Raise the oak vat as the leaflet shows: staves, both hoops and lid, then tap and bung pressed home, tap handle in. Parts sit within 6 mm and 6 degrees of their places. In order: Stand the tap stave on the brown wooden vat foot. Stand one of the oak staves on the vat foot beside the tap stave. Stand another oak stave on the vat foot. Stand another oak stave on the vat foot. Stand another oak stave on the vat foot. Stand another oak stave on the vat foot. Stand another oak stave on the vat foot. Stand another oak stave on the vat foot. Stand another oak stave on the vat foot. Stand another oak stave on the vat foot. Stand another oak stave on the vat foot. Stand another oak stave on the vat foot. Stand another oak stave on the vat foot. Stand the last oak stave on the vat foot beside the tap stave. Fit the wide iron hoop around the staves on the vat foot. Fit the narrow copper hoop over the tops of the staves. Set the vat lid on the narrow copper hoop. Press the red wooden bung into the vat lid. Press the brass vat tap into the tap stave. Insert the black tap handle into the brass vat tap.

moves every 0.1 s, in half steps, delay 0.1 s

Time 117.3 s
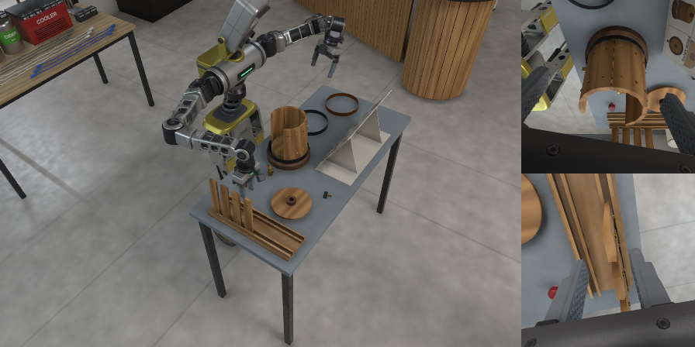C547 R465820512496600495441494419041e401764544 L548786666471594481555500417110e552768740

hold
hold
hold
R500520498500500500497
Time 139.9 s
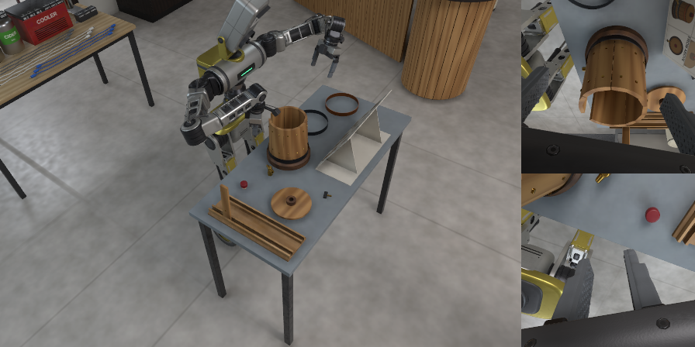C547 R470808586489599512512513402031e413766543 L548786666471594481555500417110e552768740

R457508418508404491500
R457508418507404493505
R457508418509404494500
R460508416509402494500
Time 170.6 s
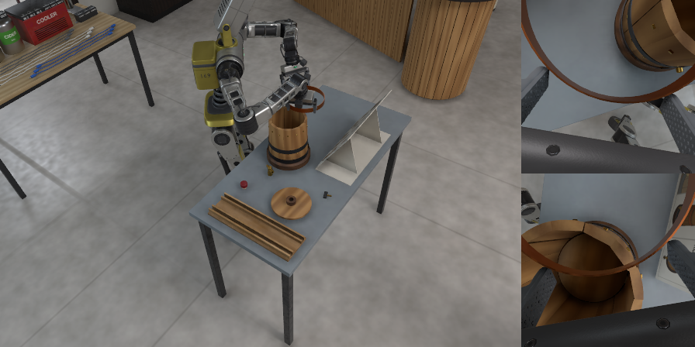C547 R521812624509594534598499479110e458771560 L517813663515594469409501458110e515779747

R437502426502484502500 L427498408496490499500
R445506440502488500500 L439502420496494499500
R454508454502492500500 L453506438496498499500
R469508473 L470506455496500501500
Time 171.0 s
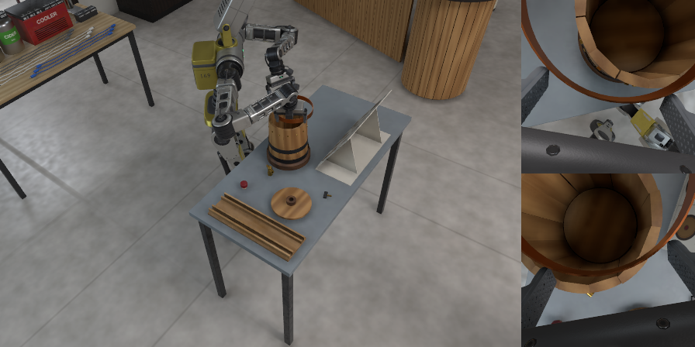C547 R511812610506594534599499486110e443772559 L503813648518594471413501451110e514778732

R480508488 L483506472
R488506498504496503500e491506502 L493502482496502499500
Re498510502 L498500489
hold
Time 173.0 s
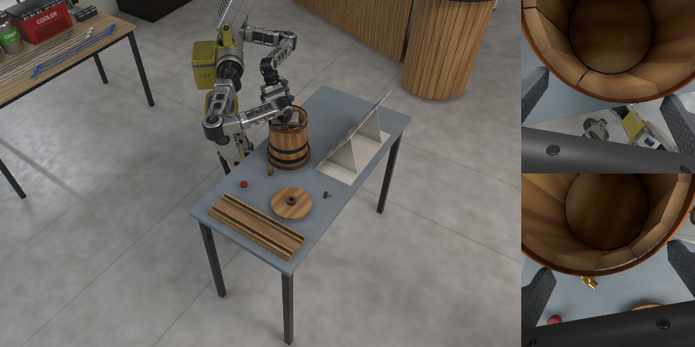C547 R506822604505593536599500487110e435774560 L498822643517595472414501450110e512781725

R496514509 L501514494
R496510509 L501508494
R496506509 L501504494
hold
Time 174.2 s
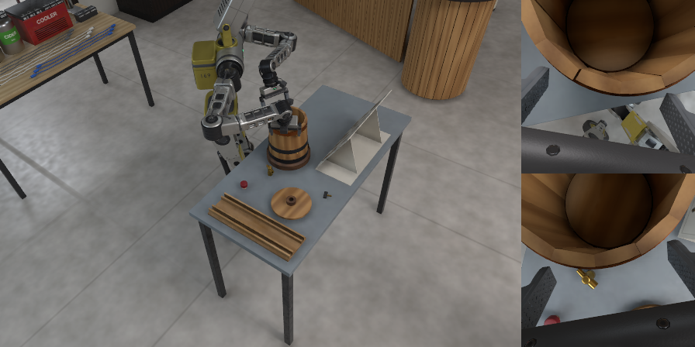C547 R505824603504593537599500489110e434774560 L497823644517594471413500450110e512782727

R498442469502496500490 L496432528
R501476433504488501500 L513422556
R506526401504480501481e504502501 L536428587e513480578
R508564389506478501500e515504499 L552442606
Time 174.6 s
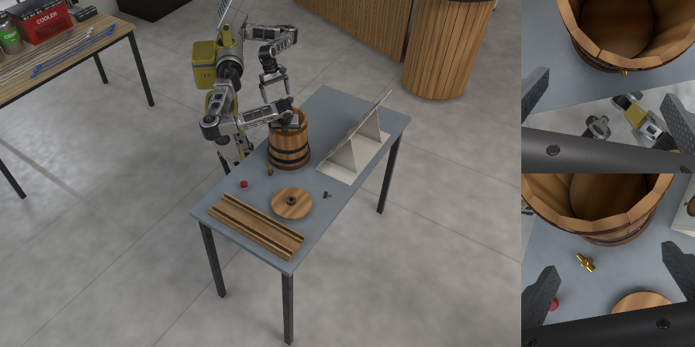C547 R505817592501592539600501495088e433774560 L498809653517594471413501450110e514776732

R510580392506478501488 L558454616
R510588392506478501500 L562458619
R509590394506478501495 L564462617
R509590396506478499500 L563464615
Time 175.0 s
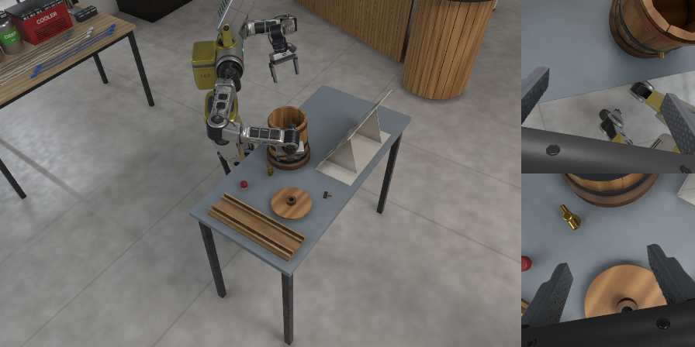C547 R507836566492589545599502514070e442773559 L513797681517594470413500451110e513774762

R508590402504480499500 L559468612e464480607
R506590418504482499500 L555480603
R504586438504482499500 L549496591
R504570462502488500500 L533516560
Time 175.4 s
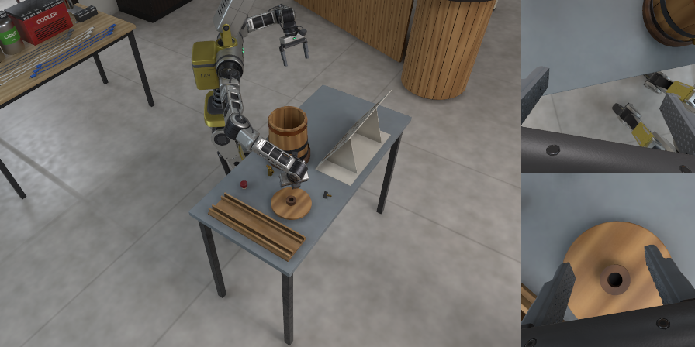C547 R508852550487587548597500526070e457775560 L523792700517594470413500451110e507772779

R501548484500494500500 L515526527
R499524496 L503520507
R498508498498498500500
R500502500
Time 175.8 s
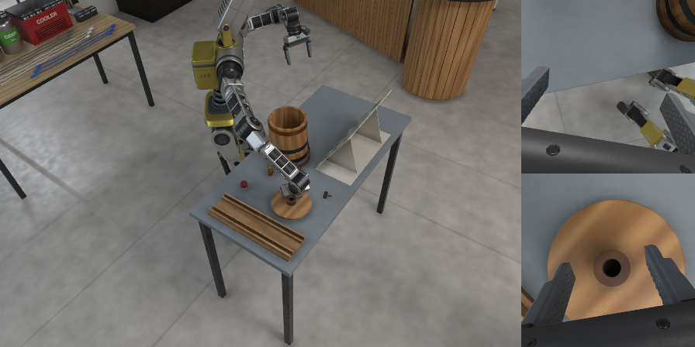C547 R508860547485587548595499530070e468779563 L526796706517594471413500451110e503776786

hold
R500504500500500500497
R498520498
R498542498500500500494
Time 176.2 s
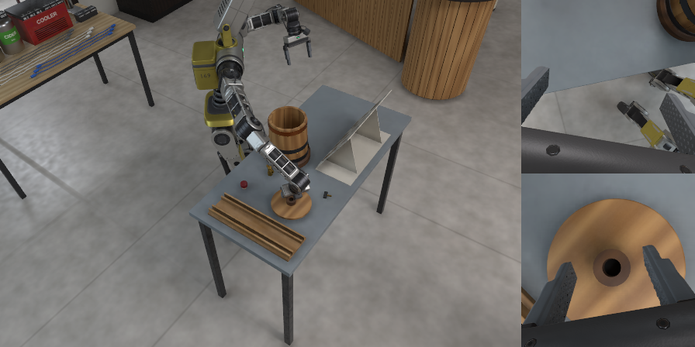C547 R508862547485587548595500530067e469780563 L526796706517594471413501451110e503776786

R500550500
R500546500500500500496
R500532500
R500516500500500500460
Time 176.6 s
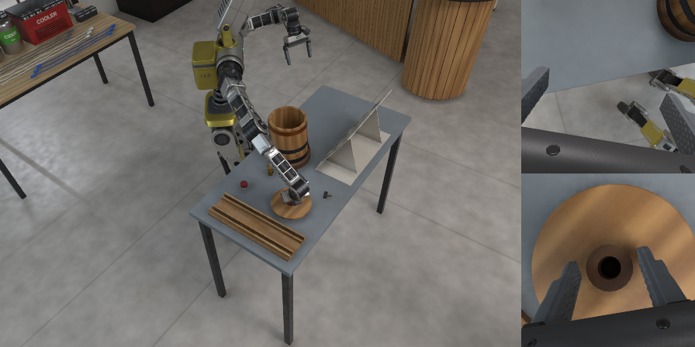C547 R508871547485586548595500531056e475787567 L526796706517594471413501451110e503776786

R500506500500500500460
R500502500498500500490
R500502500498500500490
R500502500500500500490
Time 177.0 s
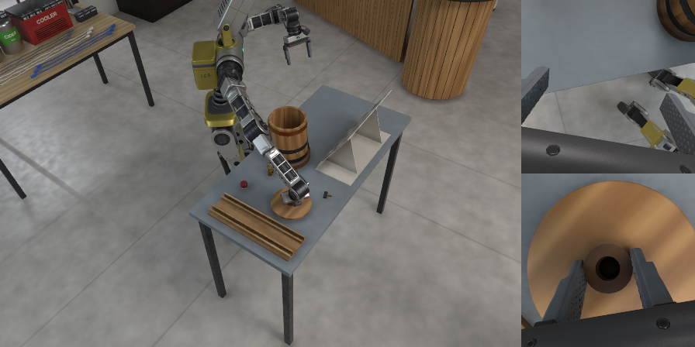C547 R508872547485587548595500531043e475787567 L526796706517594471413501451110e503776786

R500494500
R500480500
R499452504502502500500
R500424512506506501500
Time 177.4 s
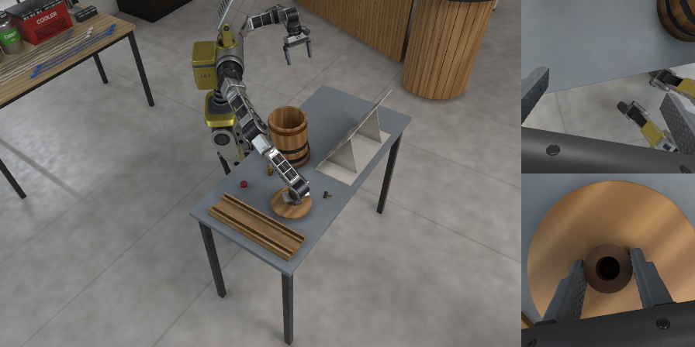C547 R508867547485586548595500530043e472783565 L526796706517594471413500451110e503776786

R498400530510508500500
R494388552512510500500
R491386565514512501500
R490388571514514503500
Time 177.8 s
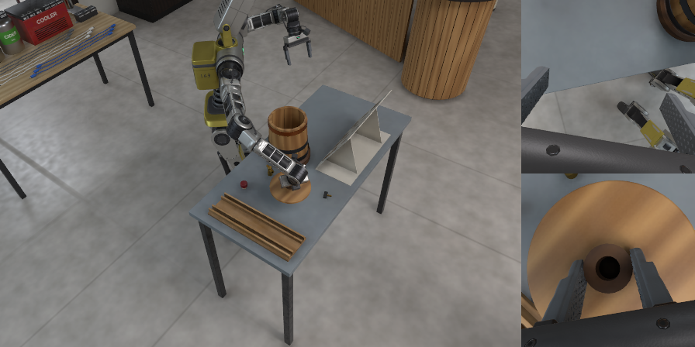C547 R507845557489583555597498523043e455774560 L526796706517594471413500451110e503776786

R492390572512514502500e425496497
R492390572510514502500e435504499 Le498494500
R493392576507514504500e446510503
R496398581505516503500
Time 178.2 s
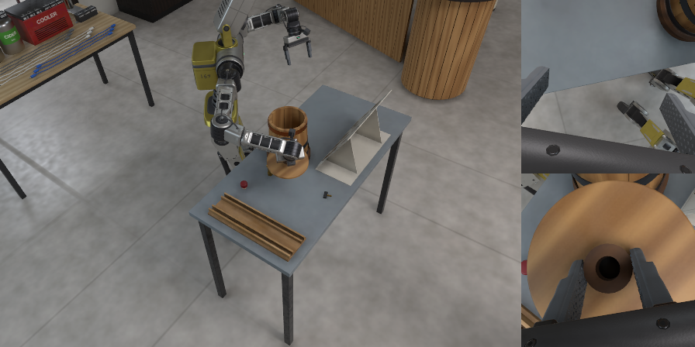C547 R505825570493579560599499513043e443774559 L526796706517594471413501450110e503776786

R502414592502516502500
R503430605499518504500
R505446615495518503500
R508458620494520501500
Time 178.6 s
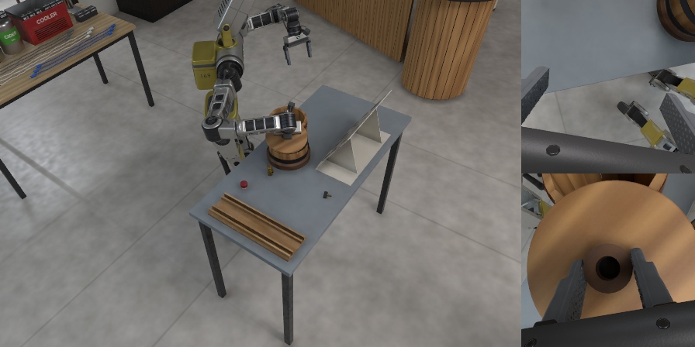C547 R506808591499580560600501500043e435775560 L526796706517594471413500451110e503775786

R510472622492520500500
R510484622492520500500
R508504610490518500500
R508520593492516500500
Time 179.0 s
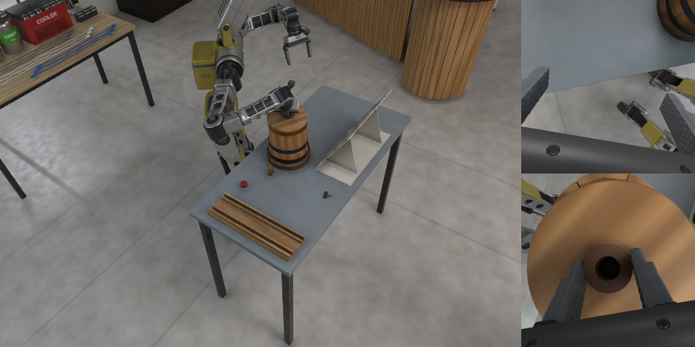C547 R508804619509585551599500484043e440773560 L526796706517594471413500450110e503775786

R505526558496512501500
R502524523
R501514504
hold
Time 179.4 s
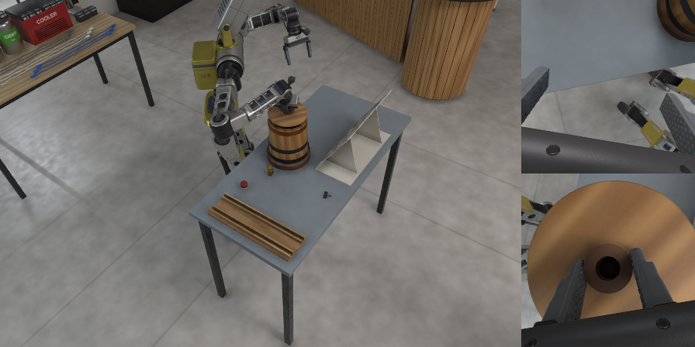C547 R508809626511587549598500478043e443772559 L526796706517594471413501451110e503775786

R502500500
hold
R500500500
R500508500
R500516500
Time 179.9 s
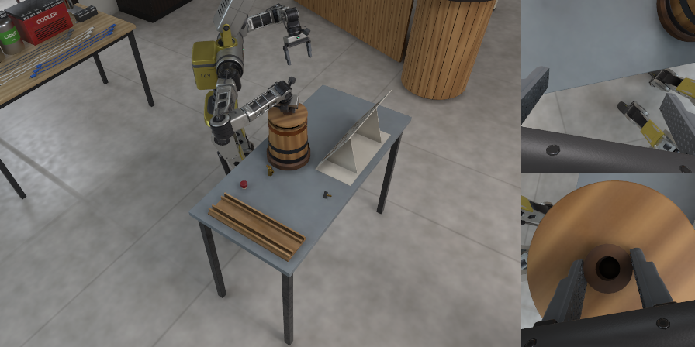C547 R509810626511586549598500479043e443772559 L526796706517594471413500451110e503775786

R500518500e498506502
R500516500e498506502
R500512500e498502502
R500508500e498500502
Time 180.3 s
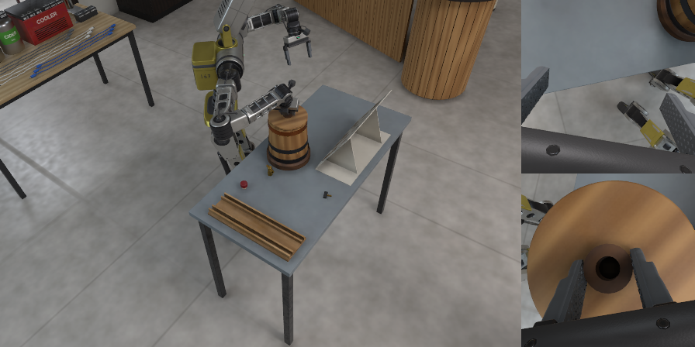C547 R509814626511586549598500479043e443773559 L526796706517594471413500450110e503775786

Re498500502
hold
hold
hold
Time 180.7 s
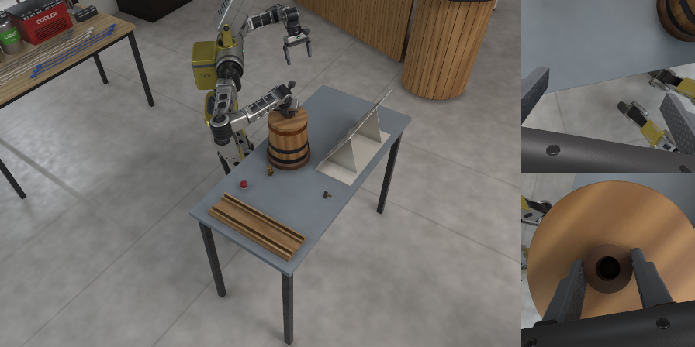C547 R509814626511586549598499479043e443773559 L526796706517594471413500451110e503775786

R498504500500500500510
R498504500500500500504
R500502500500500500504
hold
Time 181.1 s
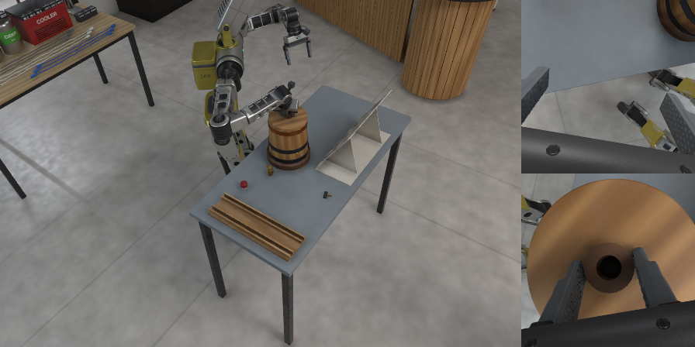C547 R509815626511587549598499479047e442773559 L526796706517594471413500451110e503775786

hold
hold
R500498500
R500492500
R500480500
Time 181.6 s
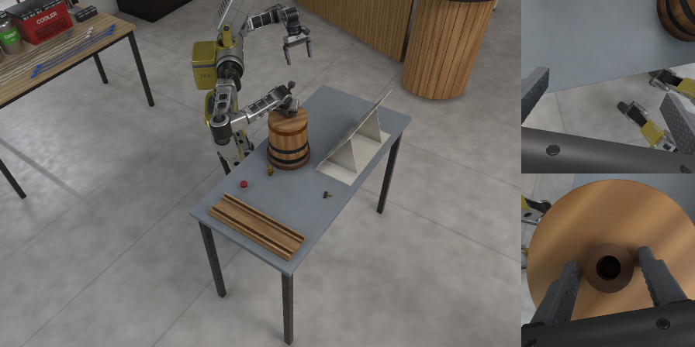C547 R509814626511587549598499479058e443773559 L526796706517594471413500450110e503775786

R500460500
R500440500
R500428502
R500426502
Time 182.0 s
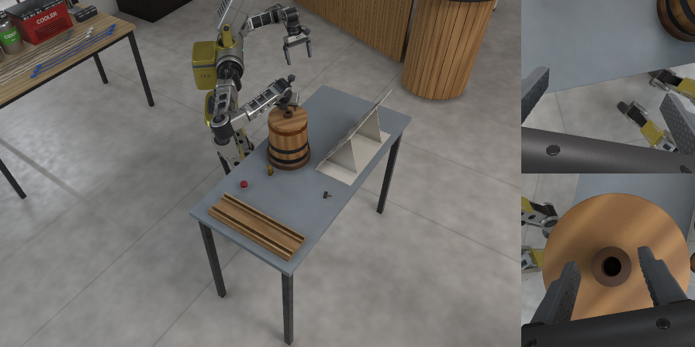C547 R509802626512587549598499479058e445772559 L526796706517594471413501451110e503775786

R500450500
hold
R500498500
hold
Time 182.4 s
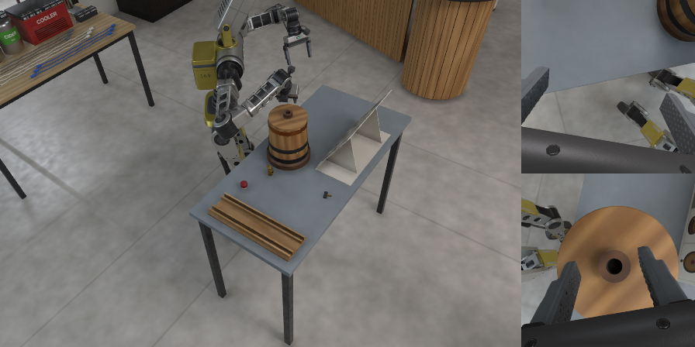C547 R509796626511587549598499479058e447772559 L526796706517594471413500451110e503775786

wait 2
B495500507
B487500522
R498500502 B477499539
L495498503 B469499553
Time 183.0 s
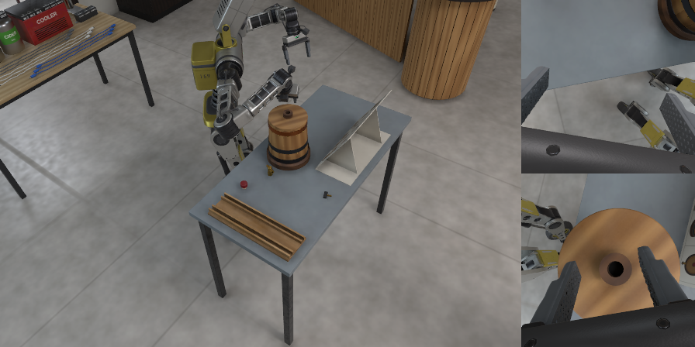C547 R508796629509586549599499483058e450772560 L522797710518594472415500447110e492775790

R498500502 B463498562
B461497568
B460497569
B462498565
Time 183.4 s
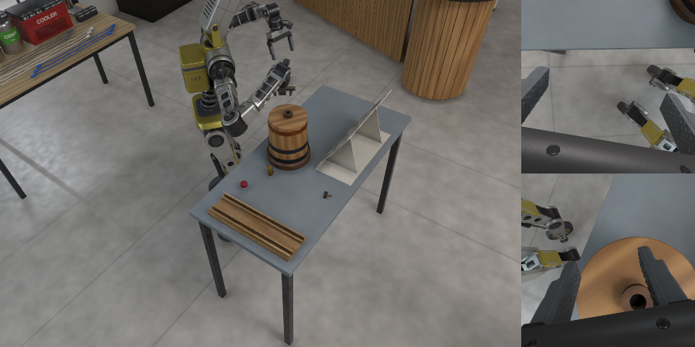C547 R502796643500587550600499502058e459772564 L500796725523594476427500432110e454775797

B467498557
B474499545
B483499530
B493500513
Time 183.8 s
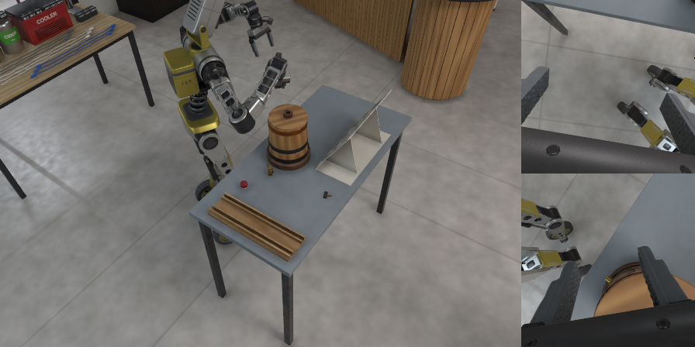C547 R495796653492587549598499518058e464772568 L480796733527594480438501421110e427775798

R502500498 L504502499 B500500497
B502500483
B502500471
B502500461
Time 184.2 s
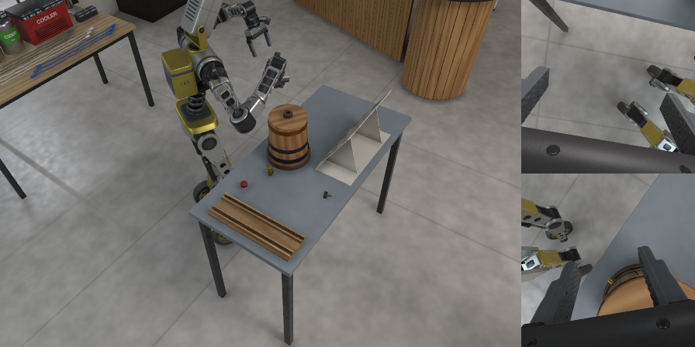C547 R494796651493587549599499516058e459772565 L482797731526594479437500422110e432775797

B502500451
R500500498 L502500498 B502500441
B502500433
B503500428
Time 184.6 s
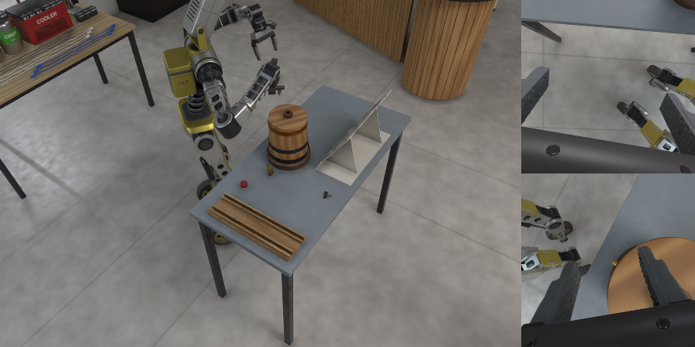C547 R489796636501587550600499500058e439772557 L490797718523594475426500433110e453775789

B504500424
B504500422
B503499422
B503499425
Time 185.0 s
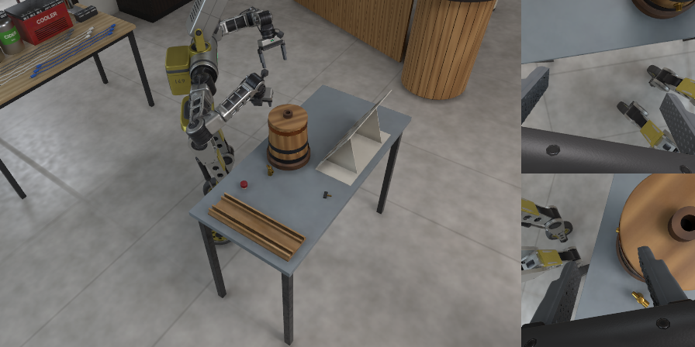C547 R480796619511587549598499480058e419772552 L497797699517594471414500449110e472775779

B503500429
B503500434
B503500442
B503500451
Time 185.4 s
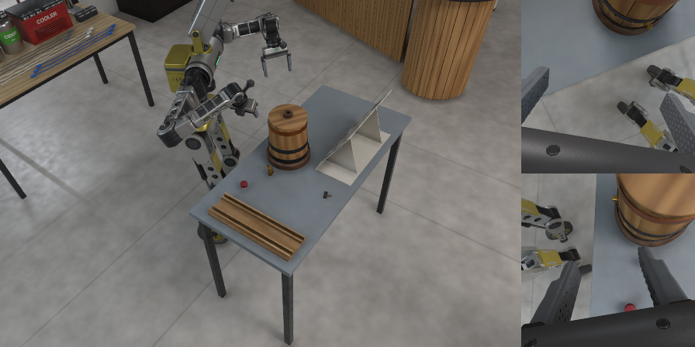C547 R466796604521586546591499459058e392772551 L499797678511594468405500469110e493775761

B502500461
R502500502 B501500473
L500500502 B501500485
R502500502 L499500504
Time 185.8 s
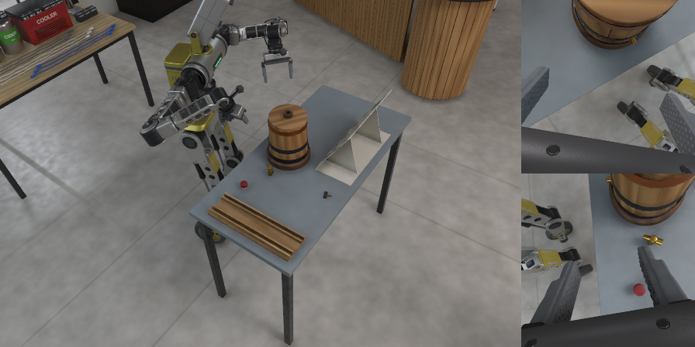C547 R456796596527586543585499448058e376772553 L499796666507594467402501481110e503775749

L502500502
hold
hold
R499492496
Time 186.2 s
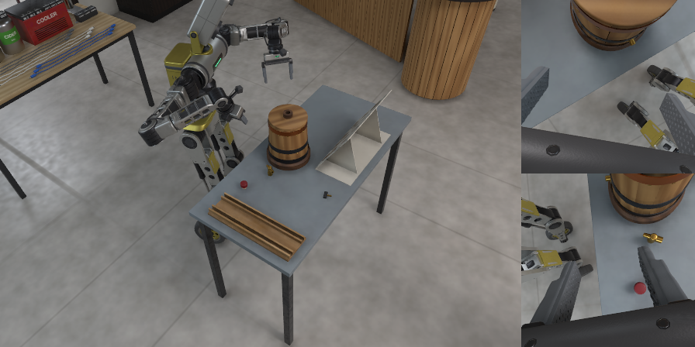C547 R456796596527587542585499448058e376772553 L499796666507594467402500482110e503775749

R500492490498502502500
R500528478495504505500
R501576465493506507500
R498612459490510508500
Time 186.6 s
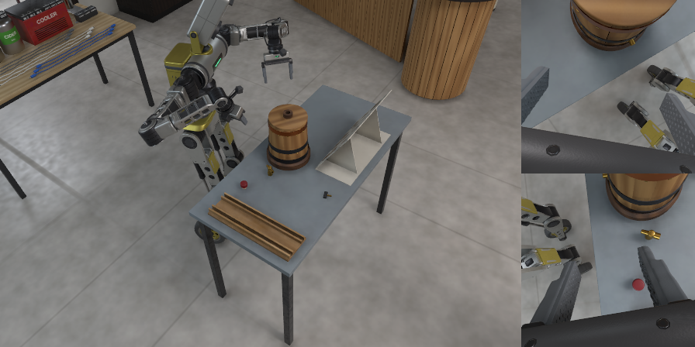C547 R456797594526588541585500447058e376772553 L499796666507594467402500482110e503775749

R499628457488510508500 L500500500
R499634455488510508500
R499634455488510508500
R499634455488512508500
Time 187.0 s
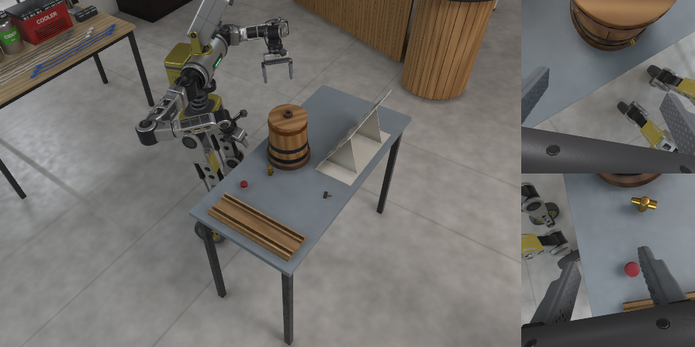C547 R456824585523592532581501441058e373772555 L499796666507594467402501482110e503775749

R500632457486512507500
R501622465488510508500
R501604476491508506500
R501574486493506503500
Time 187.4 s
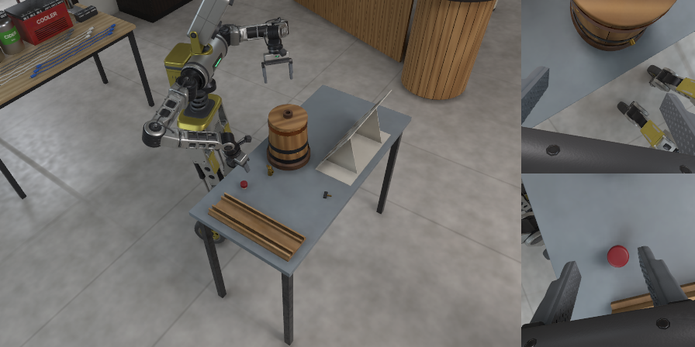C547 R456854576518596522575501434058e381774552 L499796666507594467402501482110e503775749

R499542494496504501500
R500518498
R500506500
hold
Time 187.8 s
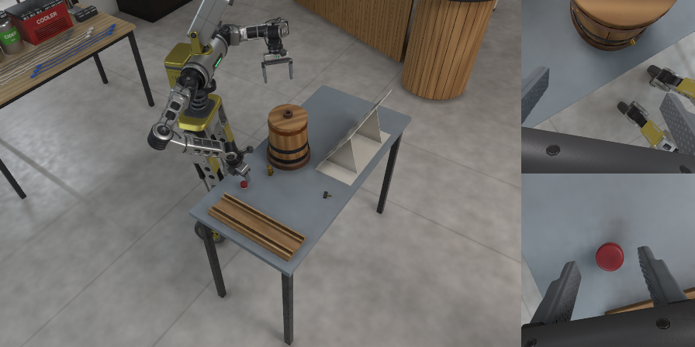C547 R456863574518597519574500433058e384775551 L499796666507594467402501482110e503775749

hold
R500520502500500500497
R500540502498500500491
R500548500
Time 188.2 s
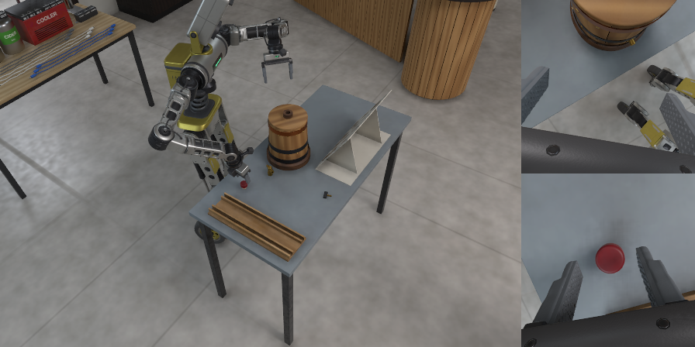C547 R456866575518597519574500433048e385776551 L499796666507594467402501482110e503775749

R500544500500500500496
R500530500
R500514500500500500460
R500504500500500500460
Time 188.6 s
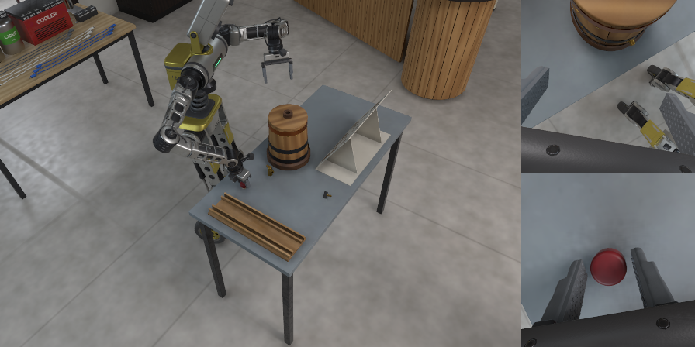C547 R456874574518597519574500433033e389778550 L499796666507594467402500482110e503775749

R500502500500500500490
R498502500500500500490
R498500500500500500490
R498490500
R500476502
R507448506500504502500
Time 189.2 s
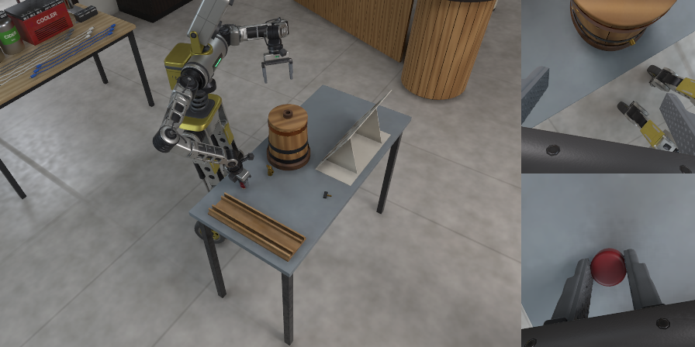C547 R455872574518597519574499433032e388777551 L499796666507594467402500482110e503775749

R516422513500508502500
R535404529498510502500
R552396545497514504500
R563396553497518504500e553494490
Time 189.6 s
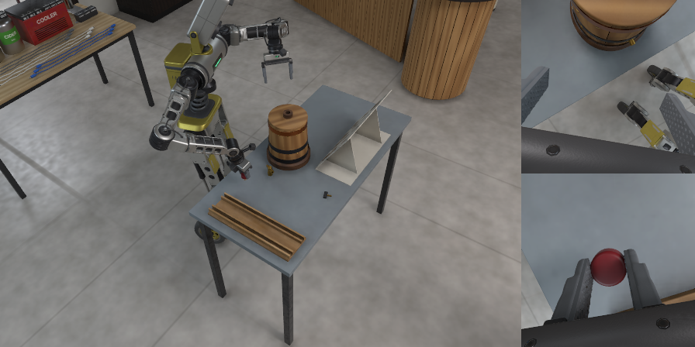C547 R459858578518597517570500429032e386775551 L499796666507594467402501482110e503775749

R564398556499518504500e571488492
R564398558500518502500e579484493
R564396558498518502500e586480501
R563396560498518500500e594476509
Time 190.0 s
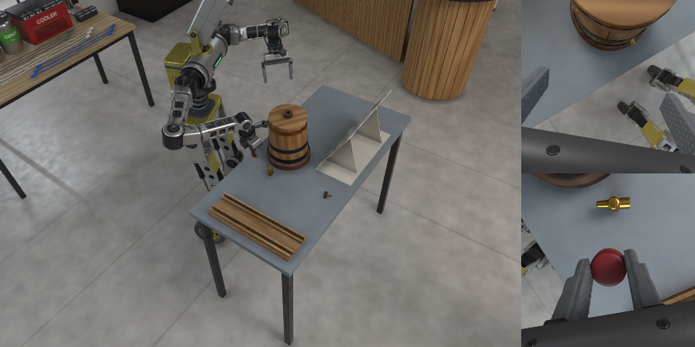C547 R473835589518598513560500420032e399773549 L499797666507594467402501482110e503775749

R565398562500520500500e597464515
R568406567502520498500
R573414574503520496500
R576426581501520496500
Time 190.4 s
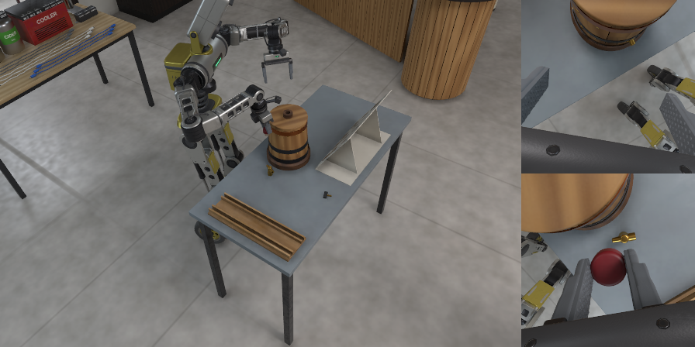C547 R489811605520597510547500411032e426764554 L499796666507594467402501482110e503775749

R579438583501520496500
R576464581503518496500
R563490570503516496500
R539514540501510496500
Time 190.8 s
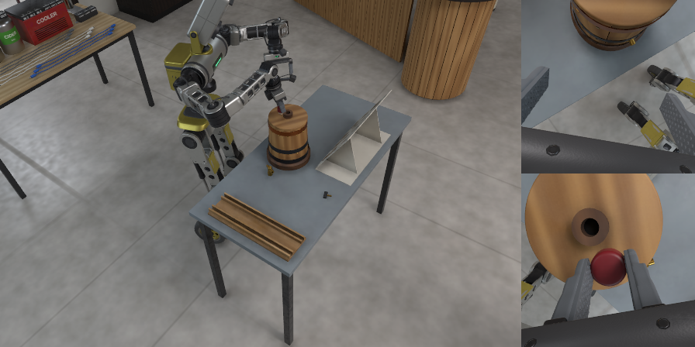C547 R505800622523597508533500406032e446758567 L499796666507594467402501482110e503775749

R516524513
R502518500
hold
hold
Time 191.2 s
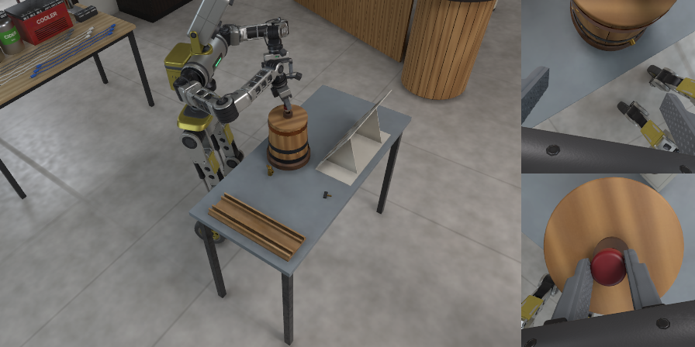C547 R509803626525597507530500405032e448760568 L499796666507594467402501482110e503775749

hold
R503508496
R505516497500502500500
R502516498e496498497
